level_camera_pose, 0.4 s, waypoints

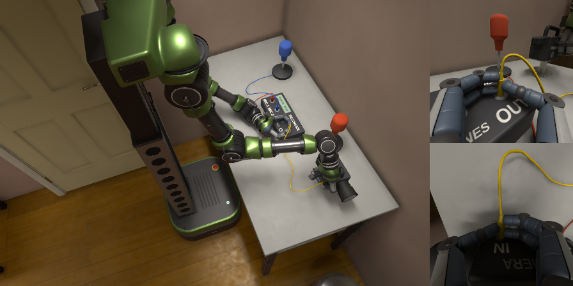R 339 1198 505, -1 100 1, -38 -1 92, 4, tips 0 -11 128, 12 10 130, -12 10 130. L 245 1212 791, 95 -2 -30, -30 7 -95, 3, tips 0 9 126, 12 -10 130, -12 -11 131. Base. Camera 2134, -8 85 52, 100 9 0
R585799376499600501462499592004t500500500i500500500m500500500 L561803448595498470470507405003t500500500i500500500m500500500 B500500500

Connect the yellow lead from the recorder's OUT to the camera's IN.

R584799376499600501461499592000t500513491i500488493m500488493 L561802448595499470470506405000t500489492i500512493m500512493 B500500501
